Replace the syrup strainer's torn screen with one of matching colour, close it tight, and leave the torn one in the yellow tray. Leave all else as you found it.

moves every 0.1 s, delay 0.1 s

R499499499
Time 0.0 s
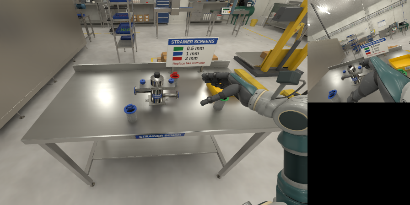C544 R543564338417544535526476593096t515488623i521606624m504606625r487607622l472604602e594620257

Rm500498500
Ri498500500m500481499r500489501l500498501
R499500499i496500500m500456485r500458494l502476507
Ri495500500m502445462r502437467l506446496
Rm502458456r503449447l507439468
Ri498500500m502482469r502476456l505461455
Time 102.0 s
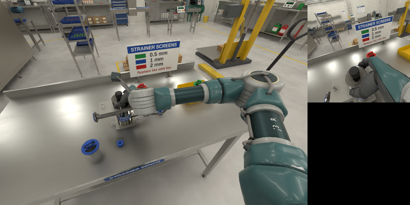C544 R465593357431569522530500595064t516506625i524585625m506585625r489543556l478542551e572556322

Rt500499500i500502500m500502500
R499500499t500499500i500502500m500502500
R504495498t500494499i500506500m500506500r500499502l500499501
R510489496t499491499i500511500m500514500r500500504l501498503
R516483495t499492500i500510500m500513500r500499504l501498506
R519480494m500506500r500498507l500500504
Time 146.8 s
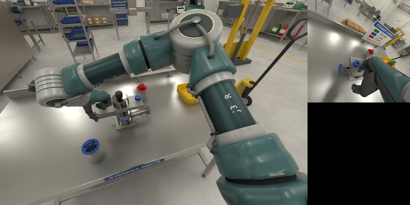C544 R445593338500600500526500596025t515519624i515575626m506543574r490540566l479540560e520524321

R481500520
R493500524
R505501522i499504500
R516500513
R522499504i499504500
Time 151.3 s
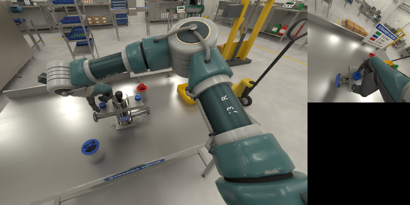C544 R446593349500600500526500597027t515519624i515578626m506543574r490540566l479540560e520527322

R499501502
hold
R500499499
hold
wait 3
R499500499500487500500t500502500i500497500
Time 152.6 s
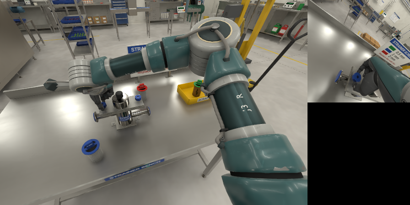C544 R446594351500600500475500597016t515525624i516568625m506544573r490541565l479539559e534528324

R499500499500477501500t499493501i499506501
R499500498t500497500i500503500
Ri500501500
R499499498500500500500t500501500
hold
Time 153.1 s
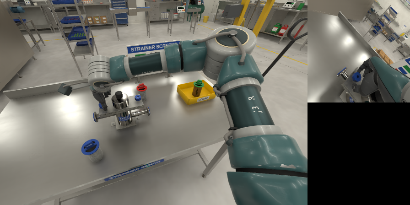C544 R446594351500600500442500582022t515521624i515573626m506543574r490541566l479539560e542531325

hold
Rt500503500i500496500
Rt500505500i500494500
Rt500505500i500494500
Rt500505500i500493500
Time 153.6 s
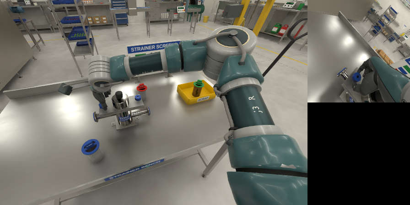C544 R446594351500600500442500582018t515524625i515570626m506543574r490541566l479539560e543531325

Rt500505500i500493500
Rt500501500i500497499
Rt501513496i502485495m500500499r500500499l500500499
Rt503527490i505472488m500500497r500500497l500500497
R499500499500502500500t504536484i507464483l501500497
R499499498500511500500m500500497r500500497
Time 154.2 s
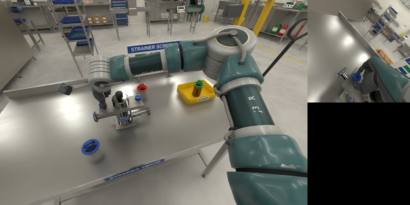C544 R446594351500600500442500582011t515528624i516565626m506544573r490541565l479539559e543531325

R499499498500522500500m500500497r500500497l501501498
R499499498500533500500t505534485m500500497l500500498
R500499499500541499500m500500497r500500497l500500498
R500499499500545499500t509534485m500500497r500500497l500500498
R500499498501545499500
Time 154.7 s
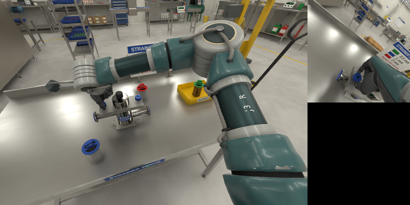C544 R446594350499600500483500598010t510529624i516565625m506544568r490540561l479540555e532528324

R501499498501541499500t513535485m500500497r500501497l500501498
R501499498500534500500
R502499497500520500500t518535485m500501497r499501498l500501498
R502499497500508499500
R501499498500496500500t522535485i505467484r499501499l500501499
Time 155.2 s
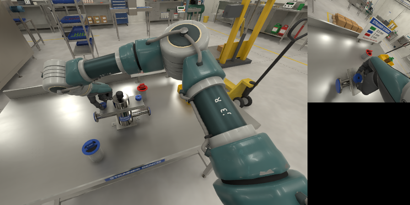C544 R446594350499600501544500590009t504530623i517563625m506544564r490541557l479541552e517528321

hold
hold
Rt522536483i505468484r500501500
hold
Rt514521494i502481493
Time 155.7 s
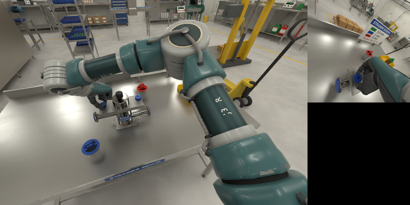C544 R446594351499600501540499592010t505529623i517563625m506545563r490542556l478542551e517528321

Rt501502500i500498500r500499500
Rt500499500i500501500
Rt500499500i499501500
Rt501498500i500502500
Rt500498500i500502500
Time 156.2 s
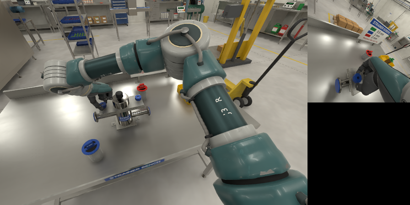C544 R446594351499600501541499591013t505527623i517566626m506545563r490542556l478542551e517528321

R499496499t504491500i500507499m500499504r500499502l500499501
R499488499t507488500i499513499m500500506r500499506l501498505
R500478499t507485501i498517500m500500507r500499505l500499503
R500471499501500502500t505490501i498511500m500500506l500499502
R500464498503501505500t503494500m500499505r500500502l501498503
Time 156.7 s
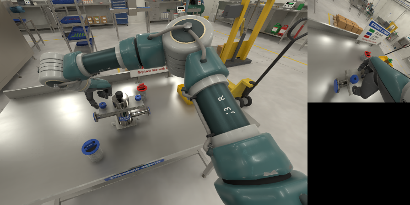C544 R446588351499600501541500591035t512513624i516582625m506544569r490540561l478540555e518526321

R501457498505503509500t502498500r500500502
R503451497507504513500m500500502r500500502
R505449494508505514500t501500500r500500502l500500502
R510453490509505515500r500500502
R517463483509505515500r500500502
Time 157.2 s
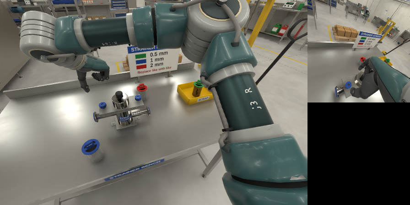C544 R447564350480597513547498588039t515509624i515584625m506544574r490540564l479538558e526516318

R525474476508505515500l500501501
R533485469508505515500r500500501
R538494464508505514500
R540500462507505514500
R536507465507504514500e536501494
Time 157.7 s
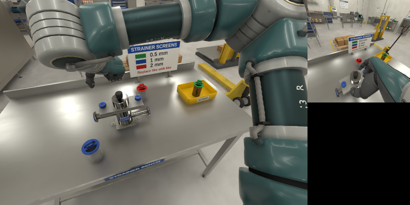C544 R462554336457585531555498583039t515509624i515584625m506544574r490540566l479539560e546511315

R527516473507504512500e525504497
R517522482505504510500e512508502
R507522491503503507500e503509505
R501515496502501504500
R499508498
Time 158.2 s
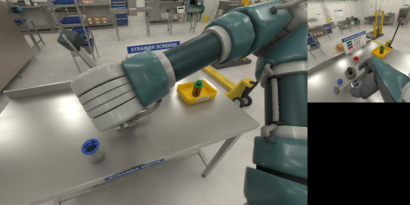C544 R472562327444572542560500580039t515509624i515584625m506544574r490540566l479539560e557513314

hold
R500500498500500500500
hold
R499499498
hold
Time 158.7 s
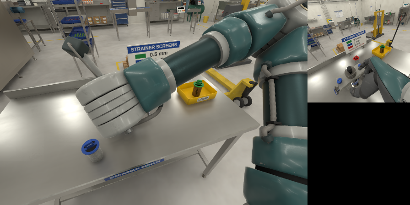C544 R472563327444571542560500580039t515509624i515584625m506544574r490540566l479539560e557514315

hold
hold
hold
hold
hold
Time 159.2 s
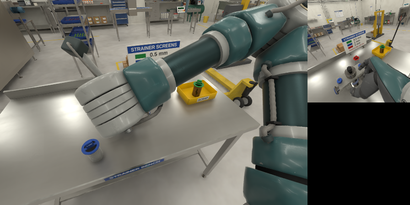C544 R472563327444571542560500580039t515509624i515584625m506544574r490540566l479539560e556514315

done
